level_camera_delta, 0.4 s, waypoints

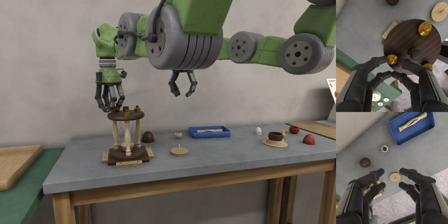R 63 107 947, -1 100 0, 95 0 -31, 32, tips 19 -24 146, 18 24 146, -18 24 146, -18 -23 146. L -215 146 802, 0 100 0, 83 0 -56, 18, tips 18 17 146, 18 -17 147, -18 -7 142, -18 6 142. Base. Camera 334, 0 20 98, 100 1 0

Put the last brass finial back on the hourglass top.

R499500500500500500501t500499500i500500500m500499500r500501500 L492501511500586500485t500490496i500515495m500503499r500497499 B500500500
